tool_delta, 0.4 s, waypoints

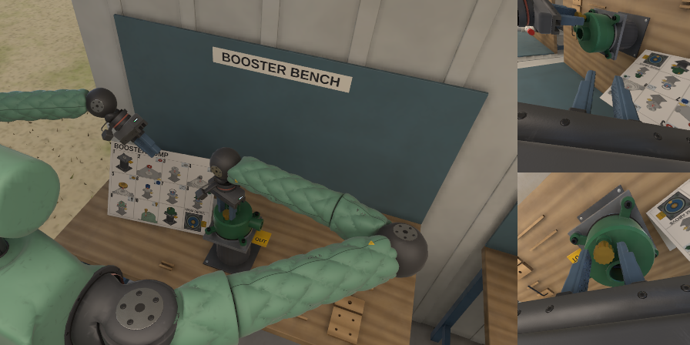R -62 967 809, 0 100 0, -76 0 65, 36. L -297 843 944, 69 69 -24, -62 73 29, 24. Base. Camera 1997, 3 70 71, 100 -4 0

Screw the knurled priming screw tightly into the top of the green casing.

R500500499500500398500 L500500500
